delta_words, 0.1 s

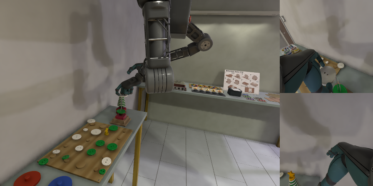R -29 213 1155, -44 79 -42, -86 -24 45, 96, tips 15 -12 123, 21 106 124, 4 106 125, -13 107 122. L -85 291 859, -30 93 23, 76 8 65, 34, tips 15 -14 111, 15 -80 111, 7 -45 63, -10 -43 56. Base. Camera 479, 2 30 95, 100 -7 0

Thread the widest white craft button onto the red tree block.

R near 1 tipaway 0 L right 4 down 5 away 12 tipaway 0 close 16t500489498i502513496m500500500r500500500 B500500500
